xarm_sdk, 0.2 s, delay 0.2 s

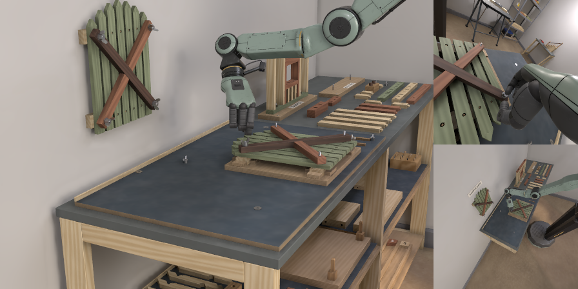R 631 114 101, 0 1 -100, -57 82 0, 9, tips 22 35 129, 24 74 130, 7 52 89, -14 48 79. Base. Camera -33 1626 580, 43 -86 -29, -90 -44 -2
arm.set_servo_cartesian([631.3, 114.0, 101.0, 179.8, 0.2, -145.0])
arm.set_gripper_position(68)
arm.move_thumb(22.3, 34.8, 128.8)
arm.move_index(24.0, 73.7, 130.4)
arm.move_middle(7.4, 52.3, 89.1)
arm.move_ring(-14.1, 48.3, 79.5)
base.move(0.0, 0.0, 0.0)

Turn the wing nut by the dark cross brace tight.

arm.set_servo_cartesian([624.5, 132.2, 96.6, 179.8, 0.2, -138.4])
arm.set_gripper_position(42)
arm.move_thumb(22.4, 38.2, 128.4)
arm.move_index(23.6, 72.6, 130.2)
arm.move_middle(8.0, 53.2, 89.4)
arm.move_ring(-13.2, 48.3, 78.9)
base.move(-0.1, 0.0, 0.0)
